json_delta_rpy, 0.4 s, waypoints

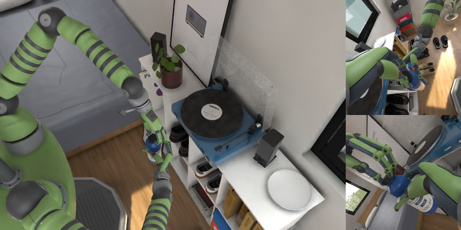R 526 -133 98, -16 98 -9, 99 16 0, 63, tips 13 2 146, 22 80 145, 5 82 145. L 538 -140 168, -4 10 -99, -37 92 11, 34, tips 15 -18 147, 24 -67 144, 6 -66 144. Camera 317 -763 1158, 28 54 -79, 87 -49 -3

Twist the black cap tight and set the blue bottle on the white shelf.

{"right": {"position": {"x": 0.5, "y": 0.6, "z": 1.7}, "rotation": {"roll": -0.3, "pitch": 0.0, "yaw": 0.2}, "grip": 0.41, "thumb": {"thumb_x": 5.7, "thumb_y": 24.6, "thumb_z": 2.2}, "index": {"index_x": -1.4, "index_y": -21.9, "index_z": -4.6}, "middle": {"middle_x": 0.4, "middle_y": -11.3, "middle_z": -3.0}}, "left": {"position": {"x": 2.1, "y": 0.8, "z": -1.4}, "rotation": {"roll": -2.1, "pitch": 1.0, "yaw": -41.0}, "grip": 0.16, "thumb": {"thumb_x": 4.9, "thumb_y": -38.4, "thumb_z": -3.1}, "index": {"index_x": -3.4, "index_y": 24.8, "index_z": -9.9}, "middle": {"middle_x": 0.0, "middle_y": 14.8, "middle_z": -6.0}}}
